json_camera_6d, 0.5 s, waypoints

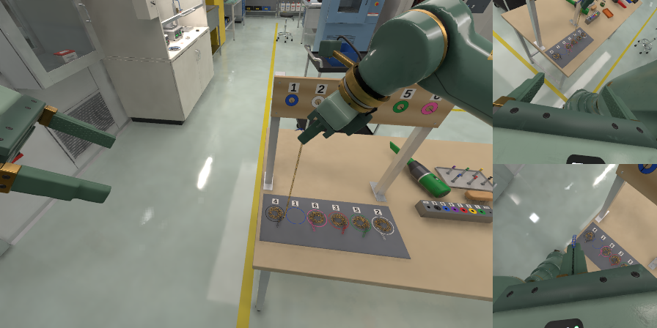R 120 -55 417, -36 40 84, 67 -51 53, 1. L -191 -3 273, 68 34 65, 40 57 -71, 110. Base. Camera 1488, 0 -72 -69
{"right": {"position": [0.120, -0.055, 0.417], "rotation": [-0.642, -0.763, 0.081, 0.675, -0.511, 0.532], "gripper": 0.001}, "left": {"position": [-0.191, -0.003, 0.273], "rotation": [0.613, -0.748, -0.253, 0.403, 0.572, -0.715], "gripper": 0.110}, "base": [0.000, 0.000, 0.000]}

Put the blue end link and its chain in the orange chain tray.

{"right": {"position": [0.120, -0.056, 0.417], "rotation": [-0.641, -0.763, 0.081, 0.675, -0.511, 0.533], "gripper": 0.000}, "left": {"position": [-0.191, -0.002, 0.273], "rotation": [0.613, -0.748, -0.253, 0.403, 0.572, -0.715], "gripper": 0.110}, "base": [0.001, -0.016, 0.000]}
